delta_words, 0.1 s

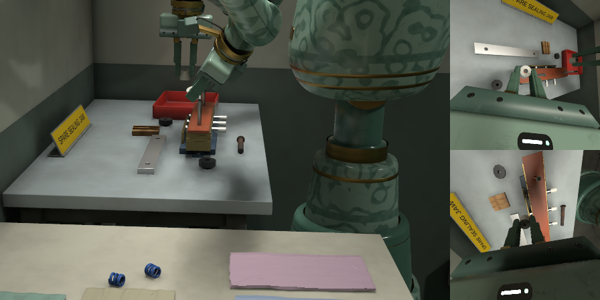R -81 249 1521, -2 100 0, 100 2 -2, 20. L -50 255 1318, -50 70 50, 28 -41 87, 19. Base. Camera 1202, 1 27 96, 100 -3 0

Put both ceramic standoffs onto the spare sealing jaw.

R right 31 away 33 tipright 1 close 20 L right 22 up 1 away 40 tipnear 13 cw 18 tipleft 12 close 19 B500500500
